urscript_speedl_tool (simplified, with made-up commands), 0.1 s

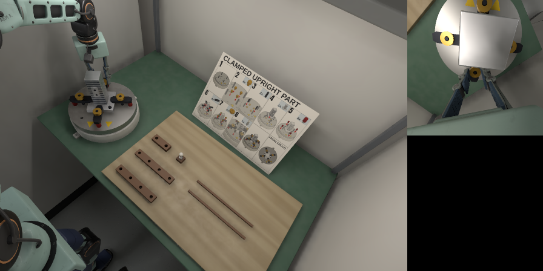R -320 682 680, 0 100 0, -89 0 -46, 29. Base. Camera 821, 10 83 55, 99 -12 0

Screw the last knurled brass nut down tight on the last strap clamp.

speedl(in_tool([-0.004, -0.003, -0.004, 0.00, 0.00, 1.06]), a=5)
rq_move(221)
set_base([0.000, 0.000, 0.00])
